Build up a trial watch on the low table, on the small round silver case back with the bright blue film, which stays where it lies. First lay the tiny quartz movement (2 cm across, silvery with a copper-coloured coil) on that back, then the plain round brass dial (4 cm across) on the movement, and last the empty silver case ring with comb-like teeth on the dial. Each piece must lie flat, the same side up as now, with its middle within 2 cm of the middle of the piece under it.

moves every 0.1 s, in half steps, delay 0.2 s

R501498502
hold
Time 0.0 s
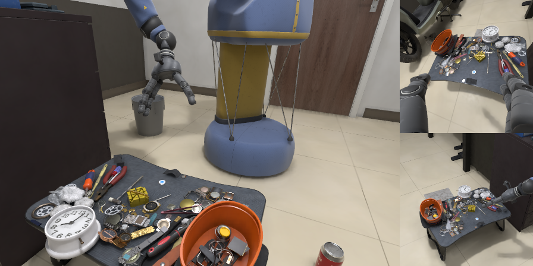C524 R474556439508574433406529520152t500408677i515590678m485590678e409399478

hold
R500496500
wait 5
R502496500t500501500i500499500m500499500
R513486491t500509500i500491500m500491500
R521478481t500512500i500488500m500488500
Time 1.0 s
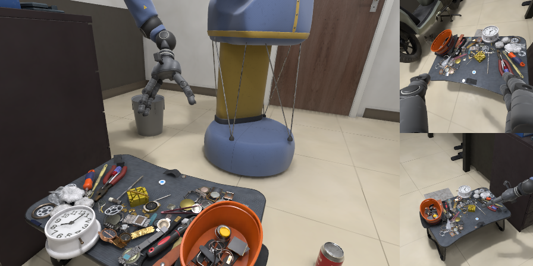C524 R474556438508574433406529520152t500408677i515590678m485590678e409399478

R517482484t500511499i500489499m500489499
Rt500508499i500490499m500490499
R502496500t500507500i500489500m500489500
R501496502t500506500i500488500m500488500
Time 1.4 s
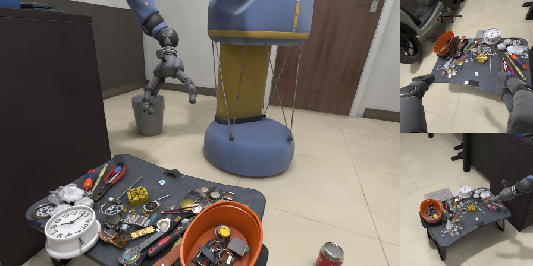C524 R477554435508574433406529520133t500421677i515577678m485577678e410397478

Rt500506500i500488500m500488500
Rt500507500i500488500m500488500
R501496502t500508500i500488500m500488500
R501494502t500508500i500488500m500488500
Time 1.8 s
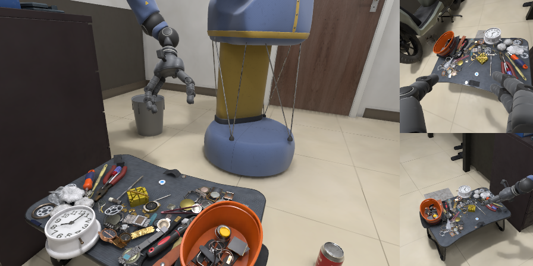C524 R477553436508574433406529520111t500429677i515563678m485563678e410397477

Rt500509500i500488500m500488500
Rt500509500i500488500m500488500
Rt500510500i500488500m500488500
Rt500510500i500488500m500488500
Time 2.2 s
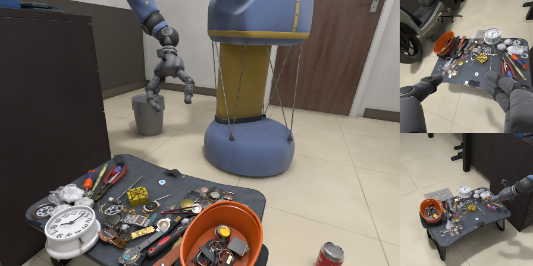C524 R477553436508574433406529520090t500438677i515550678m485550678e410396477

Rt500510500i500488500m500488500
Rt500512500i500488500m500488500
Rt500512500i500488500m500488500
Rt500512500i500488500m500488500
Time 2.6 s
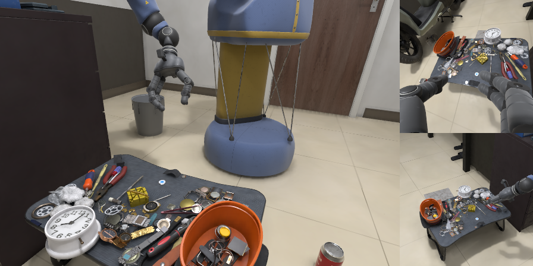C524 R477553436508574433406529520060t500451677i515534678m485534678e410396477

R501498502t500512500i500488500m500488500
R501500502502502500500t500512500i500495500m500495500
R503500503504502501500t500513500i500495500m500495500
R504500501508504502500t500513500e512486486
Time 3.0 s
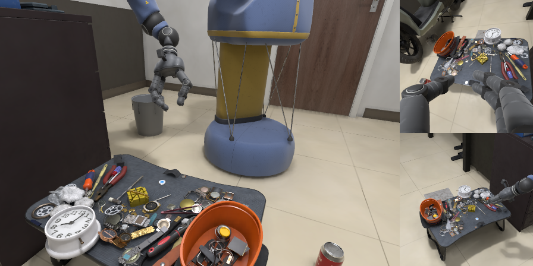C524 R477553436508574433406529520031t500466677i515520678m485520678e410397477

R506502501510504502500t500503499i500495499m500495499e516480479
R506504501510504502500t500502500i500499500m500499500e520482472
R506502501511506505500t500504499i500497499m500497499
R504500501513506507500t500512497i500494498m500494498e523476473
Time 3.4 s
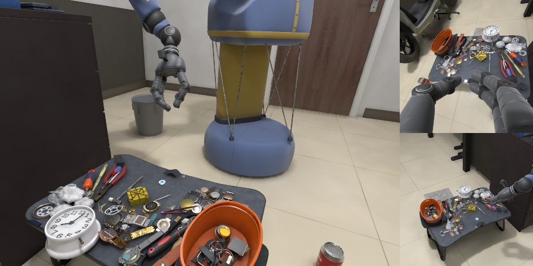C524 R478554436506577437407527524016t500478676i515516678m485516678e413394474

R504498499510508509500t500503500i500501500m500501500e525474465
R504498499510508509500e531474458
R505494497510508511500e536474457
R506490493507506512500e536474456
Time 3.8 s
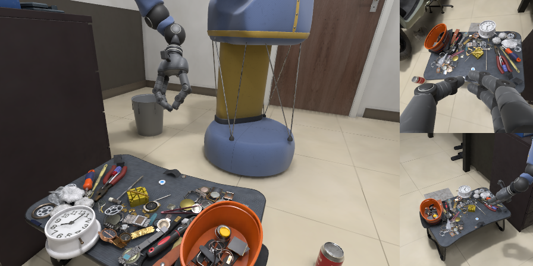C524 R478555436500581442407521530005t500485675i515513677m485513677e416390470

R508486492505506514500e539478452
R509484490503506513500e541480451
R510480486500504515500e543482451
R513478481498504514500
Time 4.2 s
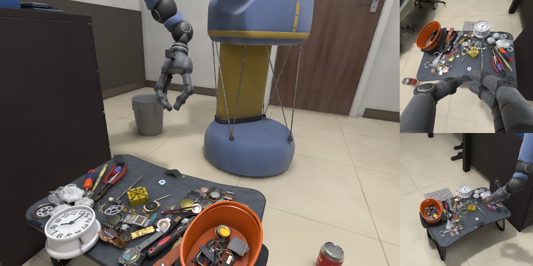C524 R479553434489584446407510536012t500482676i515517678m485517678e425385458

R518474480497502514500
R520472478493500511500
R522472477491498510500e537500460
R522474477492498508500e537504462
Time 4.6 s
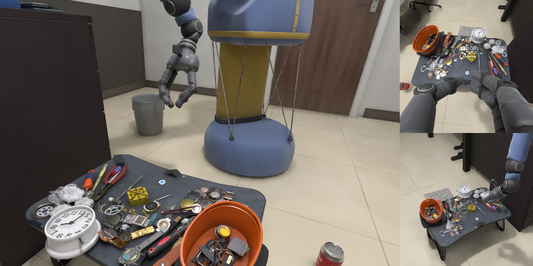C524 R482549430480581445407502537012t500482676i515517678m485517678e434382449

R527474476490498508500e535506461
R526476478490498506500e529508468
R525478482491498504500e523508475
R524482486493496502500
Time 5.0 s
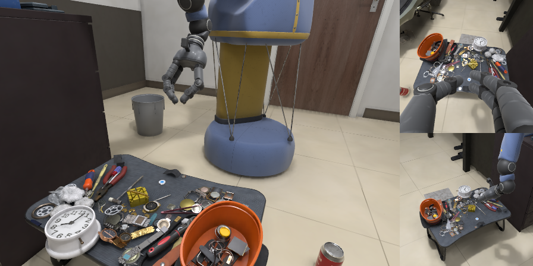C524 R486545425477577440407500536012t500482676i515517678m485517678e440382442

R521484489493496502500
R517488492
R511492497e503506495
Re491510504
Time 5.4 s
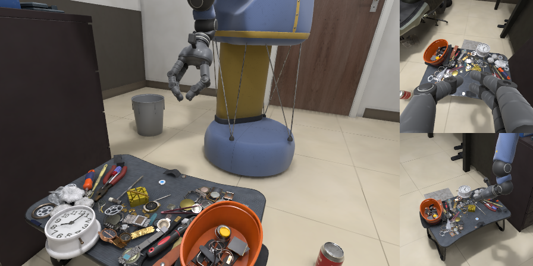C524 R490541421477573436406500534012t500482676i515517678m485517678e445382437

R504496501e486512507
Re493504504
Re493504504
Re492502506
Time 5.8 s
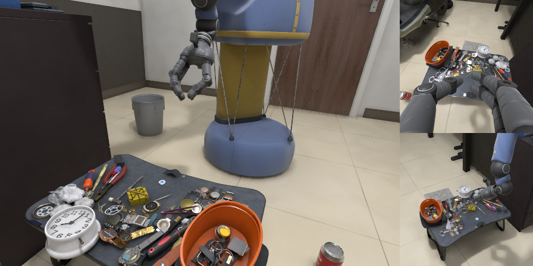C524 R491541421477572435406500534012t500482676i515517678m485517678e447383436

R504496501498500500500
Re490506506
R503502503e500508498
R506512501e511514490
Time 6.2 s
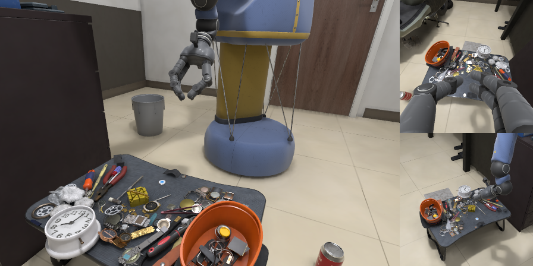C524 R491541421477572435406500534012t500482676i515517678m485517678e445383438

R504524501e500530500
R504532501e490542508
R504540501e490550506
R504548501e484560506
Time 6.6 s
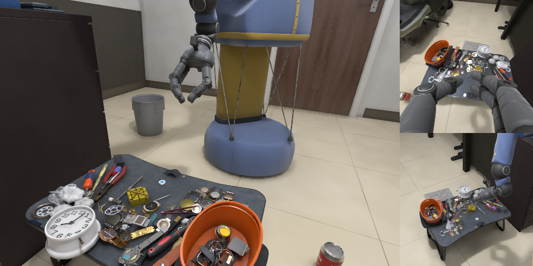C524 R491545421477572435406500534012t500482676i515517678m485517678e447388436

R504550501e480564507
R504542501e483554508
R504536501500500500500e490548506
R504538501e493548504
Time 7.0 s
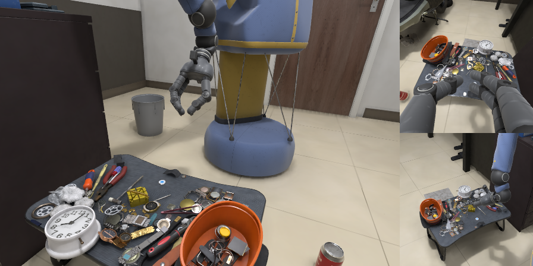C524 R491555421477572435406500534012t500482676i515517678m485517678e445399436

R504536501e493546504
R504534501e495542505
R504538501e495544505
R504542501e495550503
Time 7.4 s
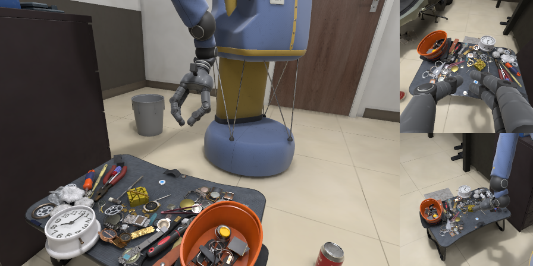C524 R491564421477572435406500534012t500482676i515517678m485517678e445407437

R502542500e493552504
R504542501e493550504
R504542501e493550504
R504540501e495548503
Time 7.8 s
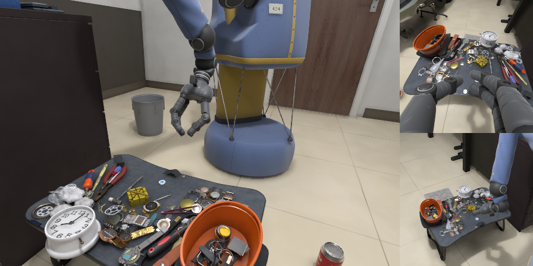C524 R491572421477572435406500534012t500482676i515517678m485517678e445415437

R502540500e495548503
R504540501e493548504
R504538501e493548504
R504538501e493548504
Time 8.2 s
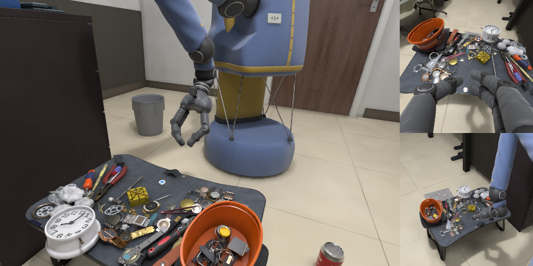C524 R491582421477572435406500534012t500482676i515517678m485517678e445426437

R502538500e495546503
R502540500e495548503
R504536501e500544502
R504528501e506532500
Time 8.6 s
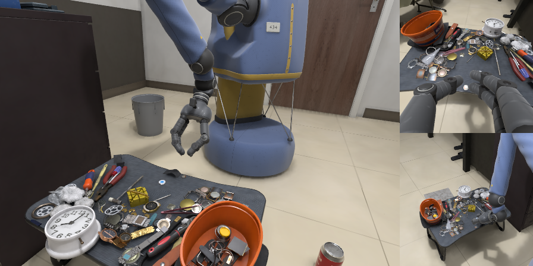C524 R491590421477572435406500534012t500482676i515517678m485517678e445433437

R504516501e504522499
R502506500e498514501
hold
hold
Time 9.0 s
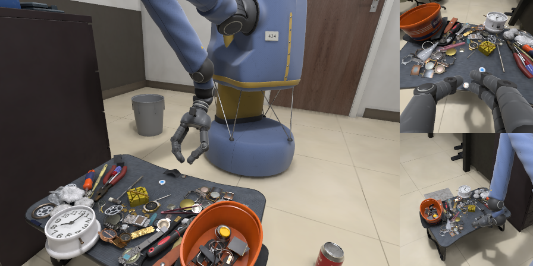C524 R491597421477572435406500534012t500482676i515517678m485517678e447439436

hold
R501500496514500495500
R498500491527502490500
R496500491535502486500
R496506493537502485500
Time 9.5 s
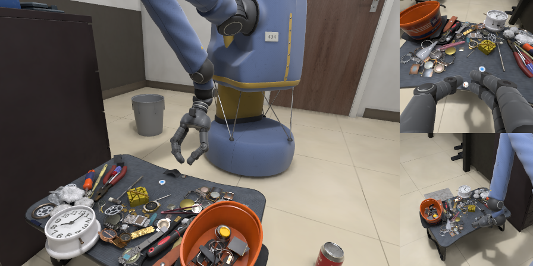C524 R491598421477574437406500534012t500482676i515517678m485517678e446437437

R497510495537504485500e496450530
R499510496536504487500e511458513
R499508496538502487500e510468511
R499510496539502485500e501480511
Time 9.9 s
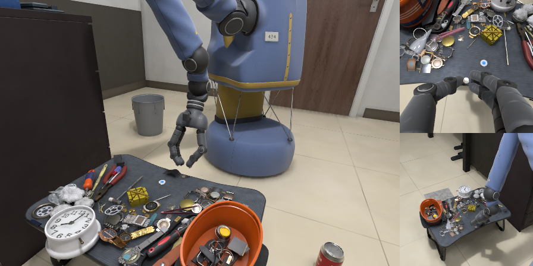C524 R491600420486591461407501536012t500482676i515517678m485517678e447422445

R497510495539502485500
R497510495536504487500
R499510496530502489500
R500512498523502491500
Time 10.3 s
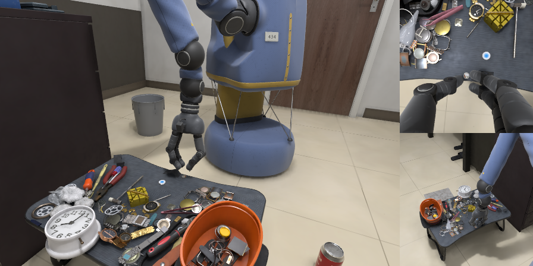C524 R490603419494598483407501538012t500482676i515517678m485517678e447419446

R500508500
hold
hold
hold
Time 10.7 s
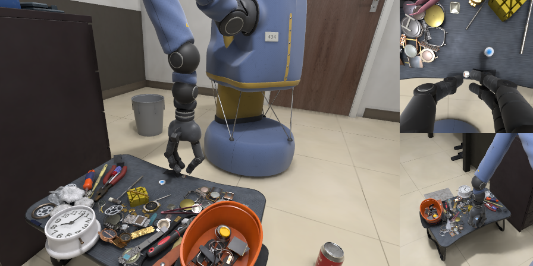C524 R490605419500600500408500539012t500482676i515517678m485517678e448420445

R504500501
R506504501
R508506502
R508508502
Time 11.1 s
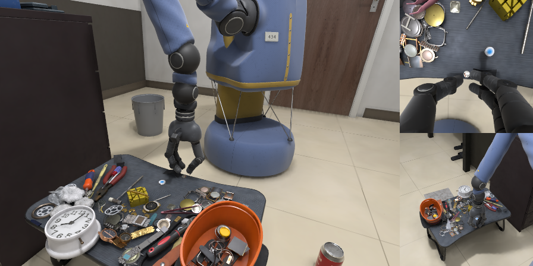C524 R491606419500600500408500539012t500482676i515517678m485517678e448421445

R506508501
R504508501500500500500
R502508500
R500508500
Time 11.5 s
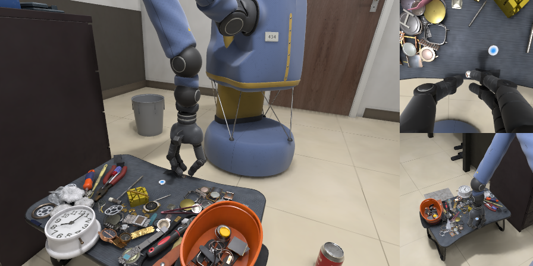C524 R492608419500600500408500539012t500482676i515517678m485517678e448423443

R500506500
R500504500
R500496500
Rt500499501
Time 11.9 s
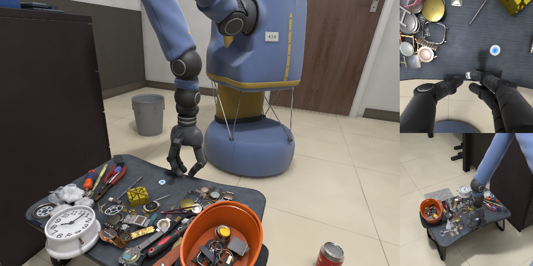C524 R492610419500600500408500539012t500482676i515517678m485517678e448424442

hold
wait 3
R500498502t500505500i500496500m500496500
R500500502
R498500501t500506500i500496500m500496500
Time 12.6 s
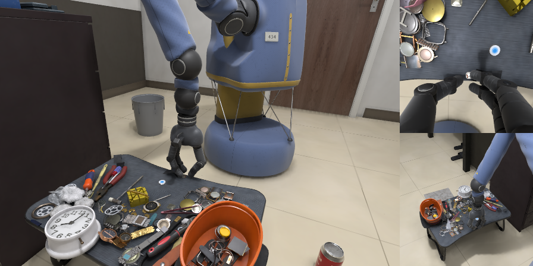C524 R492609419500600500408500539012t500482677i515517678m485517678e448424442

R495500503t500505500i500496500m500496500
R495500503t500505500i500496500m500496500
R495500503t500505500i500496500m500496500
Rt500503500i500495500m500496500
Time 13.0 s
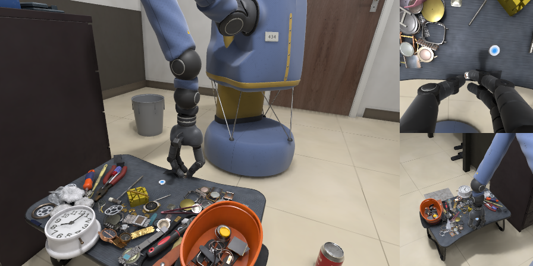C524 R492609419500600500408500539002t500487677i515512678m485512678e448424442

R497500503t500503498i500498499m500498499
R497500503t500506497i500496498m500496498
Rt500508497i500494498m500495498
Ri500494498
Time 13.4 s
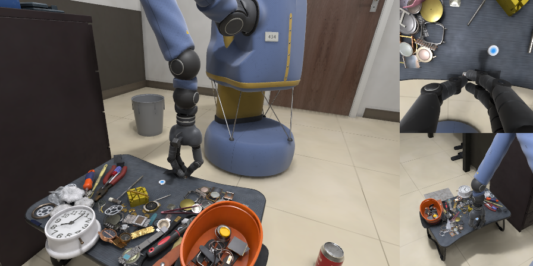C524 R491609420500600500408500539000t500492676i515509678m485508677e447424443

hold
Rt500507497
hold
R500498502
R500492502500498500500
R498484501500496500500
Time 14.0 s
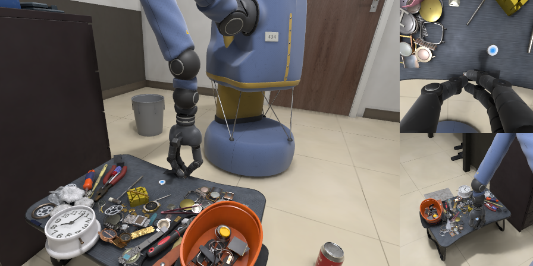C524 R491609420500600500408500539000t500492676i515509678m485506677e447424443

R496472499500492500500
R493466496500488500500
R478468488500484500500
R459476483500484500500
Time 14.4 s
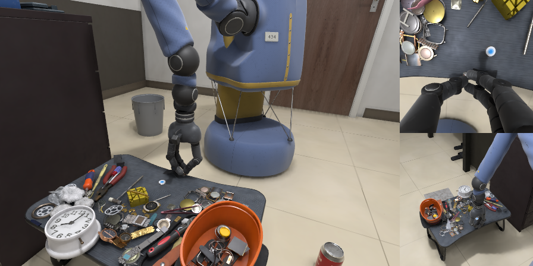C524 R490605419500600500406500534000t500493676i515509678m485506677e447420445

R448486476500486502500e495488513
R447494474500486502500e496496507
R446500476500484502500e493502504
R448504476500484500500e489508503
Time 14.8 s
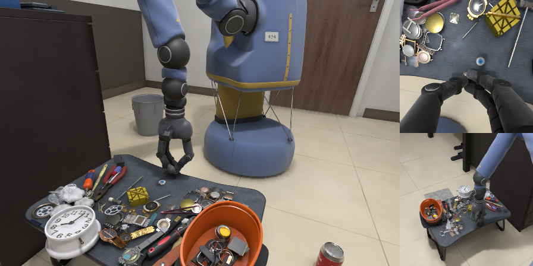C524 R482602415500600500403500525000t500493676i515509678m485506677e446417449

R463510484500486500500
R480516491500486502500
R491516496500490502500
R496512499500494500500
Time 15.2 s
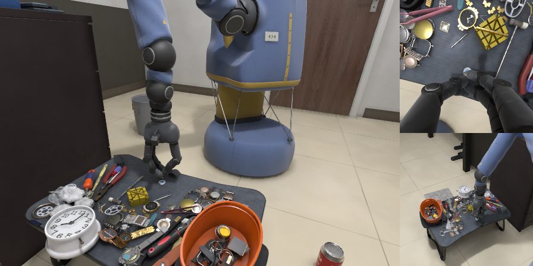C524 R472605411500600500401500513000t500493676i515509678m485506677e445418449

R500506502
hold
hold
hold
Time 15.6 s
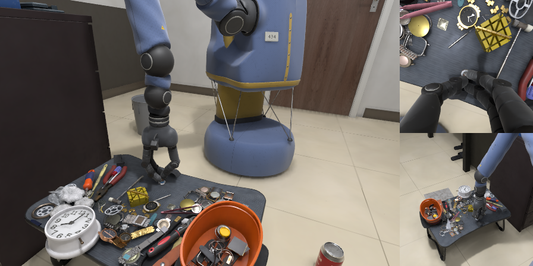C524 R472607411500600500401500510000t500493676i515509678m485506677e445420448

hold
hold
R500496498
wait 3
R501498502
R501502502
R500504500
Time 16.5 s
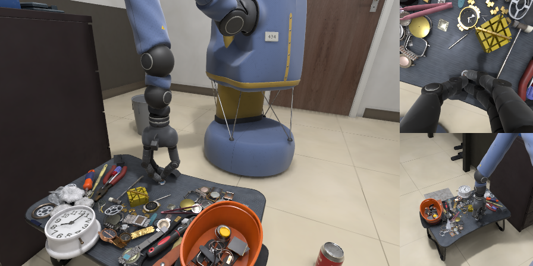C524 R472607411500600500401500510000t500493676i515509678m485506677e445420448

R500506500
R500504500
R500504502
R500496502
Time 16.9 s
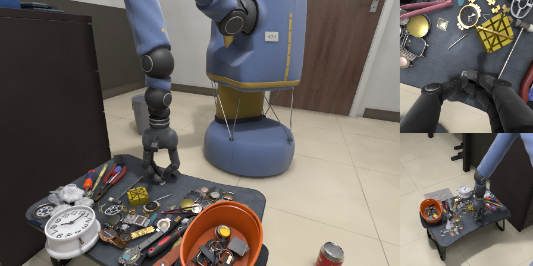C524 R472609411500600500401500510000t500493676i515509678m485506677e445421447

hold
hold
hold
hold
hold
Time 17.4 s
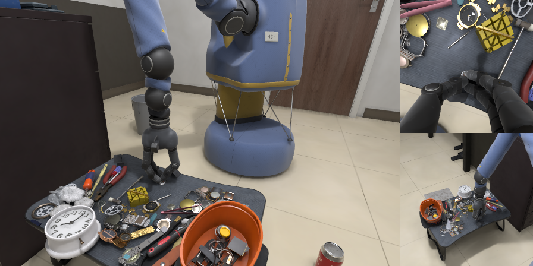C524 R472609411500600500401500510000t500493676i515509678m485506677e444421447

hold
Rt500503498i500496498m500500499
Rt500495499i500502499m500506500
Rt500490500i500507499m500510501
Rt500489501i500508500m500510501
hold
Rm500503501
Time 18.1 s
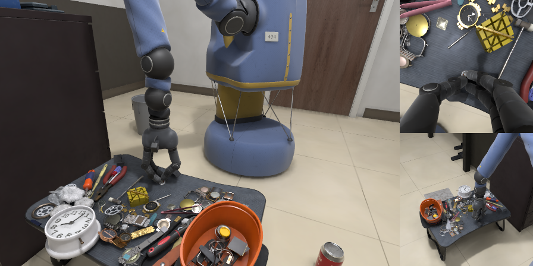C524 R472609411500600500401500510000t500489675i515511677m485510677e444421447

Rt500499500
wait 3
R502490500
R502482500
R500476500
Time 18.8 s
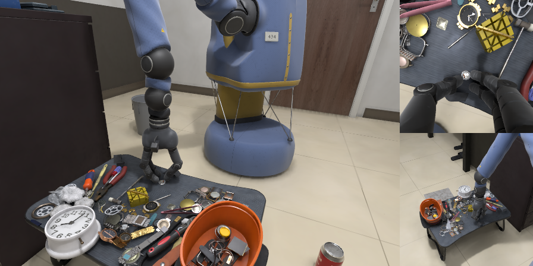C524 R472609411500600500401500510013t500481676i515517678m485517678e445421448

R500476500
R500476502
R501476502
R501482502
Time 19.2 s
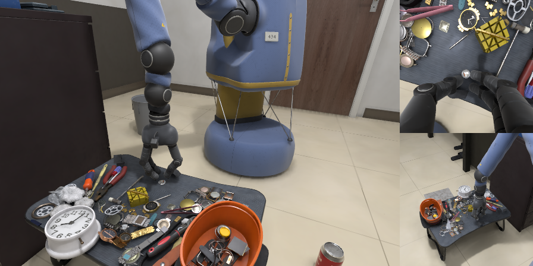C524 R472605410500600500401500510013t500481676i515517678m485517678e445418449

hold
hold
hold
R510494484
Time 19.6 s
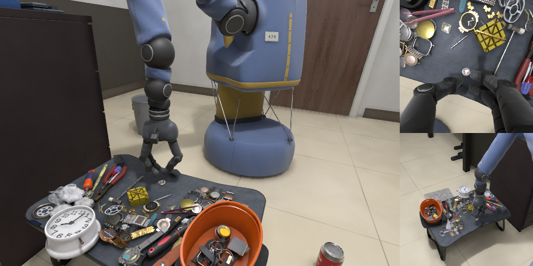C524 R472602411500600500401500510013t500481676i515517678m485517678e445416450

R523492467
R533490453
R538490448
R539490446e534510463
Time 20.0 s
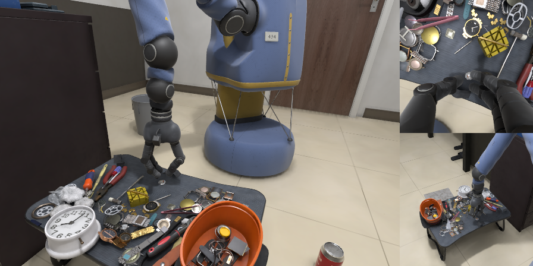C524 R475602406500600500401500510013t500481676i515517678m485517678e447416449

R539490446
R539492444
R539496446
R535502451498500500500
